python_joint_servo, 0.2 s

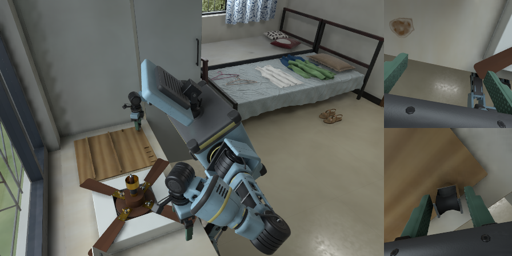R joints 140 117 -117 116 78 -88 -148, 260 -583 48, 0 0 -100, -51 -86 0, 47. L joints 148 83 -86 124 -66 115 -134, 334 400 305, -1 0 -100, 0 -100 0, 110. Torso joints 393. Base. Camera 530 932 1089, -33 -75 -58, -92 40 0
right.servo_j([2.439, 2.044, -2.039, 2.021, 1.365, -1.537, -2.588])
right.gripper.move(0.047)
left.servo_j([2.580, 1.447, -1.500, 2.161, -1.154, 2.014, -2.330])
left.gripper.move(0.110)
torso.move(0.393)
base.move(0.000, 0.000, 0.000)

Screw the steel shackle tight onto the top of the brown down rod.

right.servo_j([2.437, 2.046, -2.037, 2.023, 1.364, -1.535, -2.588])
left.servo_j([2.582, 1.446, -1.498, 2.160, -1.153, 2.015, -2.330])
